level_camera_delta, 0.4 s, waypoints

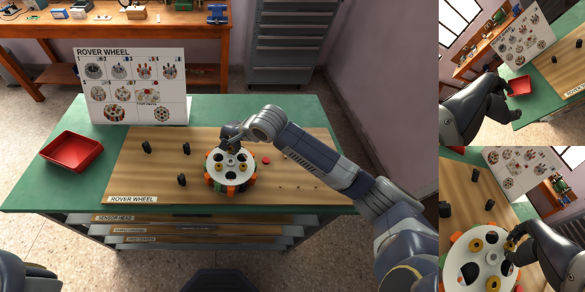R 39 539 408, 1 100 0, -54 1 84, 18, tips 15 31 124, 24 65 125, 6 63 125, -10 40 60, -21 39 55. L -498 335 250, 0 100 0, 0 0 -100, 25, tips 15 -19 125, 15 -75 126, 6 -44 75, -10 -40 66, -21 -39 59. Base. Head 0 52. Camera 637, 0 79 61, 100 0 0

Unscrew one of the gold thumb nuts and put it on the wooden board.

R500498499499410501485t502520493i498488496m500491496r500501497l500501498 L500500500500500500501t500500500i500500500m500500500r500500500l500500500 B500500500 E500500
